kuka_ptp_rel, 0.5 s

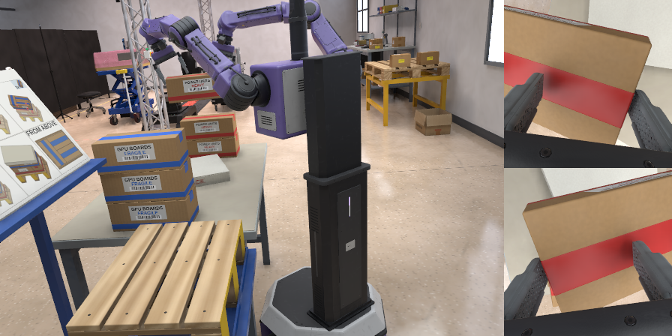R joints 147 0 55 74 0 -79 99, 491 104 428, 14 31 -94, 40 85 34, 94. L joints 143 18 15 55 38 -124 21, 566 267 429, -16 -31 -94, 39 85 -34, 94. Torso joints 714. Base. Camera -1058 922 565, 81 -49 -32, -55 -83 -9

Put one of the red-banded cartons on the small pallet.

R: PTP_REL {A1 0.08, A2 0.18, A3 -0.02, A4 0.28, A5 -0.07, A6 0.17, A7 -0.07}
L: PTP_REL {A1 0.18, A2 -0.02, A3 -0.01, A4 0.20, A5 -0.06, A6 0.08, A7 0.03}
SET_base({forward -136.5, left -10.6, turn_left 8.98})
